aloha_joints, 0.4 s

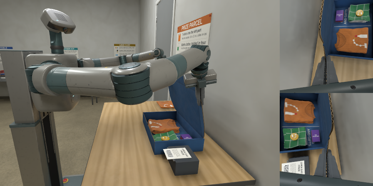R joints 94 41 -80 79 -86 76 -39, 776 -231 1065, 31 33 -89, 94 -25 23, 3. L joints 94 42 -80 80 -85 76 -39, 774 241 1065, 31 -33 -89, -94 -26 -23, 3. Torso joints 677. Base. Camera 386 -908 1302, 13 96 -26, 99 -13 1
[1.645, 0.733, -1.400, 1.390, -1.489, 1.329, -0.688, 0.02, 1.639, 0.711, -1.389, 1.380, -1.497, 1.335, -0.685, 0.02, 0.677, 0.000, 0.000, 0.000]

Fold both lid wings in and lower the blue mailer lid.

[1.642, 0.788, -1.422, 1.576, -1.631, 1.249, -0.197, 0.04, 1.638, 0.772, -1.415, 1.574, -1.638, 1.249, -0.190, 0.04, 0.677, 0.000, 0.000, 0.000]
